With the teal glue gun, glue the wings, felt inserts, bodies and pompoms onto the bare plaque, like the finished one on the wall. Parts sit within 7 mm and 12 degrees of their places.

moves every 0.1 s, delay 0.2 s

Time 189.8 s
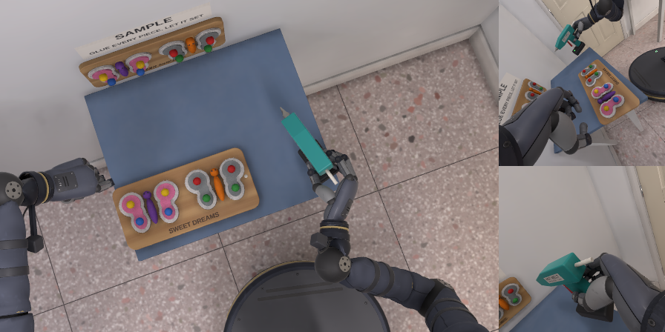C582 R539810299453532582581478555022t515527625i521564625m505563625r488562622l472561609e608844224 L420806282500600500406500466012t517472606i517434608m506457574r490459566l478461560e408759200

R499513493502509506500
R501515495
R501514498
R500509499
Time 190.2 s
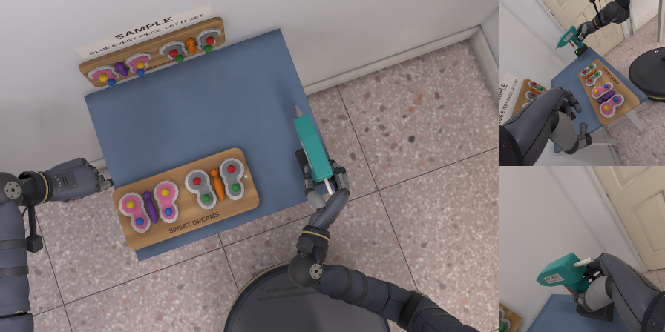C582 R539816296467523592593489536022t515527625i521564625m505563625r488562622l472561609e596846217 L420806282500600500406500466012t517472606i517434608m506457574r490459566l478461560e408759200

Rt502534487r500495498l499498500
hold
hold
Ri500484494r501496499l500500499
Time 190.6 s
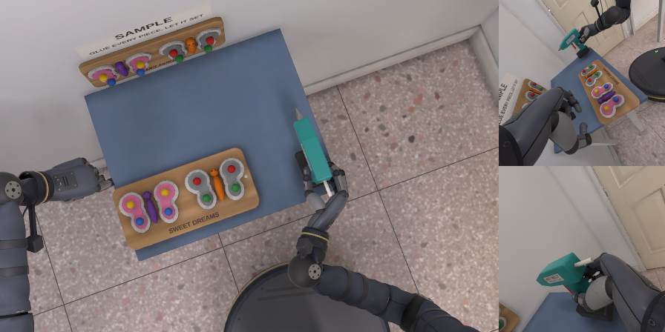C582 R539818296467523591593489536022t515527625i521564625m505563625r487561621l471560609e597846216 L420806282500600500406500466012t517472606i517434608m506457574r490459566l478461560e408759200

hold
R500501500501500501500
R501506499503500502500l500498500
R502510499503500502500
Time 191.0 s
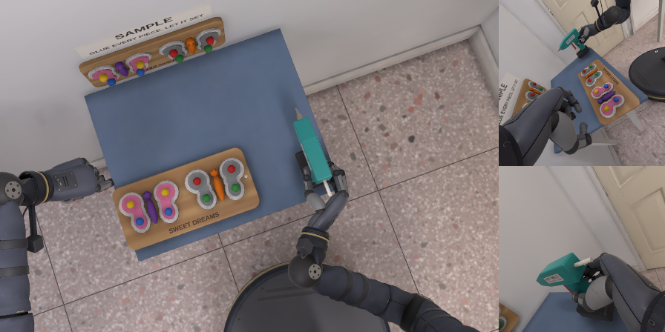C582 R539818296467523591593489536022t515527625i521564625m505563625r488562622l471561608e597846216 L420806282500600500406500466012t517472606i517434608m506457574r490459566l478461560e408759200

R502509499502500501500
R501507499t501523493i499489497m500495498r500497499l500499500
R500504499t500506499i500497500m500499500r500499500l500500499
R500501500500501500500t500499500i500501500m500501500r500501500l500501500
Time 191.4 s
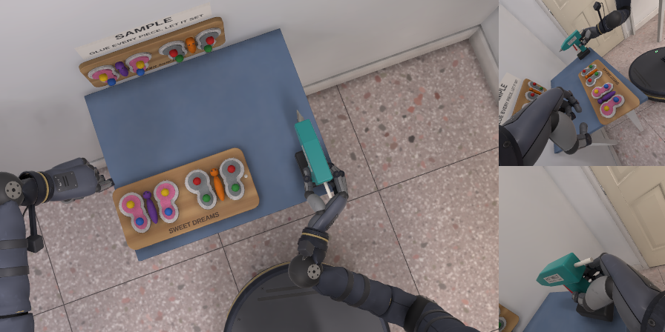C582 R540822296467520592593490536022t515526625i521564625m505563625r488562622l471560609e600846215 L420806282500600500406500466012t517472606i517434608m506457574r490459566l478461560e408759200

R500501500t500498500i500502500m500502500r500503500l500503500
Rt499497500i500503500m500504500r500504500l500505500
Rt499495500i500505500m500506500r500507500l500508500
Rt499489499i500513500m500513500r500514500l500515501
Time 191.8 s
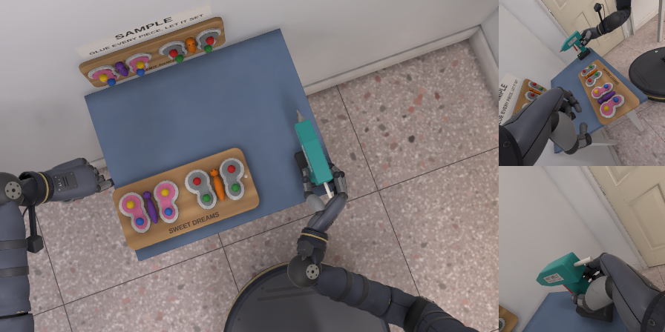C582 R539823296467519592593490535028t516524625i521567626m505566625r488564622l472563609e600846215 L420806282500600500406500466012t517472606i517434608m506457574r490459566l478461560e408759200

Rt500486500i500516500m500517500r500514500l499518501
Rr500513500l500514500
Rt500494500r500509500l502507500
Rt500499500l501505500
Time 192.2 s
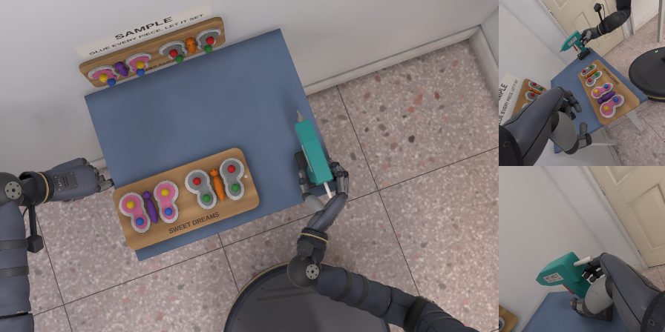C582 R539823296467520592593490535057t515510625i521582626m505582626r488580622l471582610e600846215 L420806282500600500406500466012t517472606i517434608m506457574r490459566l478461560e408759200

Rl501503500
hold
R501499497m499500500
R504498489
R507496482e509501492
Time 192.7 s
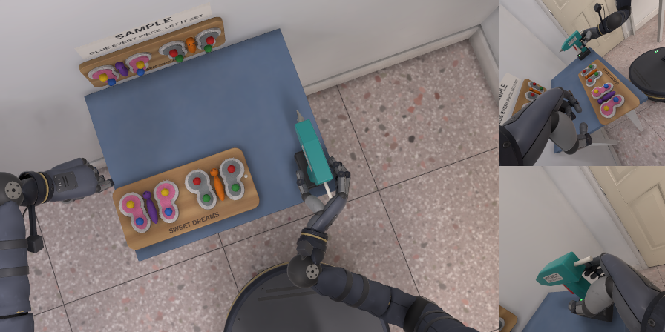C582 R539823296467520592593490535060t515509625i521584626m505584625r488585622l473586610e600846215 L420806282500600500406500466012t517472606i517434608m506457574r490459566l478461560e408759200

R508495479e510501491
R508496479
R508496479
R506496482
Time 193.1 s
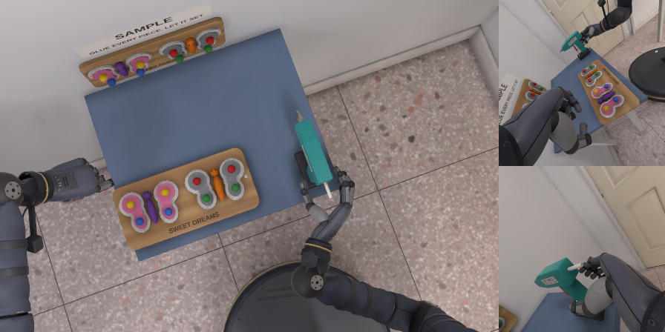C582 R542821288467520592593490535060t515509625i521584626m504584625r488585622l473586609e604847210 L420806282500600500406500466012t517472606i517434608m506457574r490459566l478461560e408759200

R504498490
hold
hold
hold
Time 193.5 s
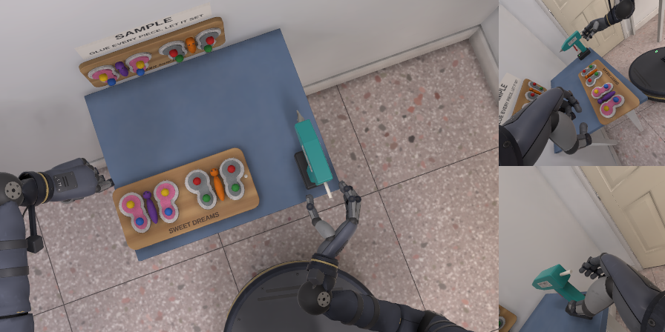C582 R545820282467520592593490535060t515509625i521584626m504584625r488585622l473586609e605847206 L420806282500600500406500466012t517472606i517434608m506457574r490459566l478461560e408759200

hold
hold
hold
hold
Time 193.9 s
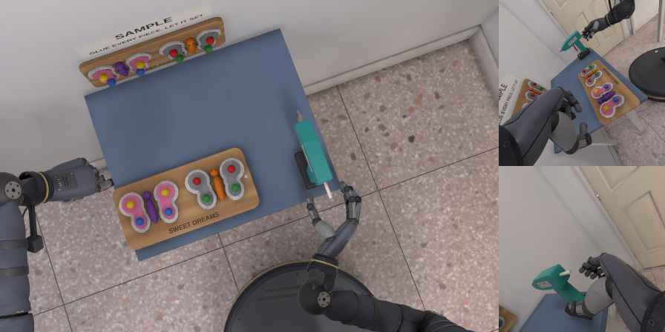C582 R545820282467520592593490535060t515509625i521584626m504584625r488585622l473586609e605847206 L420806282500600500406500466012t517472606i517434608m506457574r490459566l478461560e408759200

hold
hold
hold
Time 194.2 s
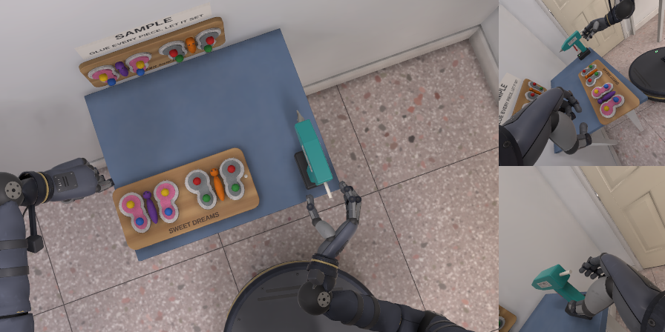C582 R545820282467520592593490535060t515509625i521584626m504584625r488585622l473586609e605847206 L420806282500600500406500466012t517472606i517434608m506457574r490459566l478461560e408759200

hold
hold
hold
hold
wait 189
done
